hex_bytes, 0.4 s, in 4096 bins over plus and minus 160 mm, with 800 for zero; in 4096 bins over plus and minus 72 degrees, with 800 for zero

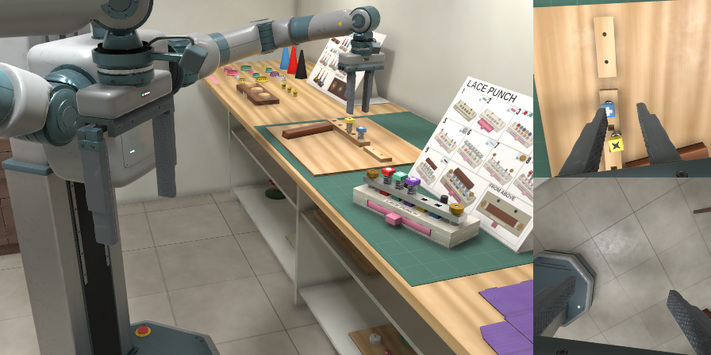R -162 310 634, 0 100 0, -35 0 -94, 128. L 272 454 1605, -1 100 0, -92 -1 -39, 42. Base. Camera 1382, 0 39 92, 100 0 0

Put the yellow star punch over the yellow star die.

7FB7FC7FC80080080000053F7278FA8068027AFB24800800800
